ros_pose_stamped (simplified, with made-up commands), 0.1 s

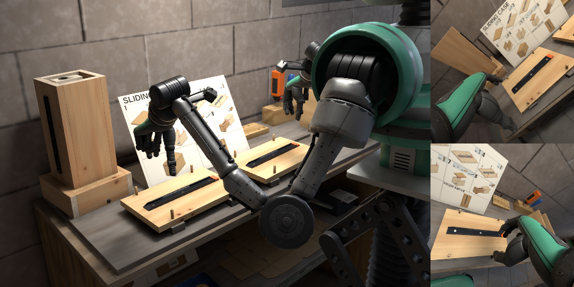R 367 -95 1042, 0 0 -100, 87 -50 0, 40, tips 15 19 124, 24 74 125, 6 74 125, -10 40 66, -22 39 59. L 395 399 1043, 0 0 -100, -97 26 0, 96, tips 15 12 123, 24 -105 124, 7 -106 126, -10 -40 66, -21 -39 59. Base. Camera -323 939 1454, 65 -65 -38, -71 -70 -3
right_pose: {position: {x: 0.3670, y: -0.0952, z: 1.0417}, orientation: {x: -0.865, y: -0.502, z: -0.001, w: 0.001}}
right_gripper: {position: 0.0403}
right_thumb: {thumb_x: 0.0147, thumb_y: 0.0190, thumb_z: 0.1241}
right_index: {index_x: 0.0238, index_y: 0.0744, index_z: 0.1250}
right_middle: {middle_x: 0.0064, middle_y: 0.0743, middle_z: 0.1252}
right_ring: {ring_x: -0.0101, ring_y: 0.0403, ring_z: 0.0659}
right_little: {little_x: -0.0217, little_y: 0.0389, little_z: 0.0593}
left_pose: {position: {x: 0.3954, y: 0.3990, z: 1.0427}, orientation: {x: -0.608, y: 0.794, z: 0.000, w: 0.003}}
left_gripper: {position: 0.0960}
left_thumb: {thumb_x: 0.0146, thumb_y: 0.0119, thumb_z: 0.1231}
left_index: {index_x: 0.0238, index_y: -0.1054, index_z: 0.1244}
left_middle: {middle_x: 0.0066, middle_y: -0.1060, middle_z: 0.1256}
left_ring: {ring_x: -0.0099, ring_y: -0.0400, ring_z: 0.0660}
left_little: {little_x: -0.0215, little_y: -0.0387, little_z: 0.0595}
base: {forward: 0.0000, left: 0.0000, turn_left: 0.000}

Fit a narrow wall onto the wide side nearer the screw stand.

right_pose: {position: {x: 0.3682, y: -0.0937, z: 1.0414}, orientation: {x: -0.865, y: -0.502, z: 0.001, w: 0.000}}
right_thumb: {thumb_x: 0.0148, thumb_y: 0.0191, thumb_z: 0.1241}
right_index: {index_x: 0.0236, index_y: 0.0742, index_z: 0.1249}
right_middle: {middle_x: 0.0064, middle_y: 0.0749, middle_z: 0.1252}
right_ring: {ring_x: -0.0100, ring_y: 0.0409, ring_z: 0.0654}
right_little: {little_x: -0.0210, little_y: 0.0387, little_z: 0.0595}
left_pose: {position: {x: 0.3967, y: 0.4008, z: 1.0414}, orientation: {x: -0.608, y: 0.794, z: 0.000, w: 0.002}}
left_index: {index_x: 0.0231, index_y: -0.1062, index_z: 0.1246}
left_middle: {middle_x: 0.0067, middle_y: -0.1062, middle_z: 0.1255}
left_little: {little_x: -0.0212, little_y: -0.0386, little_z: 0.0594}
base: {forward: -0.0050, left: -0.0112, turn_left: -0.016}
